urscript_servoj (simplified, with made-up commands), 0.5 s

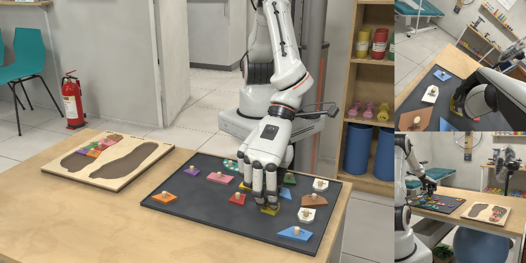R joints -53 26 95 -50 39 54, 519 513 39, 0 0 -100, 95 30 1, 2, tips 21 54 177, 34 78 178, 9 77 178, -14 57 94, -30 55 84. Torso joints 348. Camera 1140 1083 588, -53 -74 -40, -80 60 -4
servoj([-0.9283, 0.4532, 1.6628, -0.8655, 0.6726, 0.9511])
rq_move(251)
set_thumb([0.021, 0.054, 0.177])
set_index([0.034, 0.078, 0.178])
set_middle([0.009, 0.077, 0.178])
set_ring([-0.014, 0.057, 0.094])
set_little([-0.030, 0.055, 0.084])
set_torso([0.348])

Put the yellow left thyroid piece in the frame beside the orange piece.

servoj([-0.9076, 0.4084, 1.6617, -0.8212, 0.7017, 0.8670])
rq_move(255)
set_thumb([0.022, 0.059, 0.175])
set_index([0.033, 0.075, 0.177])
set_middle([0.009, 0.074, 0.177])
set_ring([-0.014, 0.057, 0.088])
set_little([-0.030, 0.056, 0.080])
